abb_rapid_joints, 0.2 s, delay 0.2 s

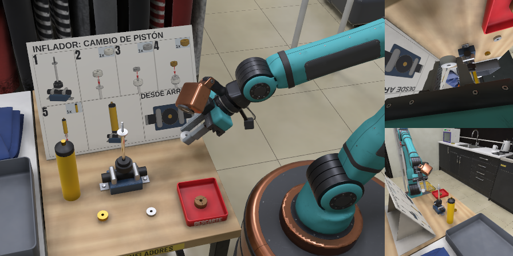R joints -6 -26 137 1 26 -2, 515 54 878, 67 9 -73, -13 99 0, 30. Camera 588 946 1742, -7 -73 -69, -100 3 6
MoveAbsJ [-6.5,-26.5,137.1,1.5,26.5,-2.0], vmax, fine, tool0;
g_MoveTo 30.0;

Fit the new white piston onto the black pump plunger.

MoveAbsJ [-9.9,-20.2,121.8,0.5,35.2,-0.8], vmax, fine, tool0;
g_MoveTo 0.0;
